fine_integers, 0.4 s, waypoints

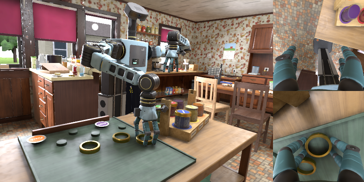R 490 -458 26, -1 0 -100, 86 -51 0, 58, tips 19 -37 131, 19 37 131, -19 37 132, -19 -39 131. L 320 102 259, 0 0 -100, 0 -100 0, 112, tips 19 66 131, 19 -66 131, -19 -66 131, -19 66 131. Base. Camera 835 -1031 340, -56 81 -19, 81 58 5
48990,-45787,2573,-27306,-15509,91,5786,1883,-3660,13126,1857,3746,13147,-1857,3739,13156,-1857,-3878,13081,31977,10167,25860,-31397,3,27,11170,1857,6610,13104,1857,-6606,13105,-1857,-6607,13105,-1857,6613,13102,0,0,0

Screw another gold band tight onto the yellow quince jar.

49049,-45758,9304,-27230,-15593,87,3994,1885,-1849,12819,1857,1115,12542,-1857,1111,12550,-1857,-1127,12560,31966,10181,25862,-31410,3,27,11170,1857,6610,13104,1857,-6606,13105,-1857,-6607,13105,-1857,6613,13102,1,3,0
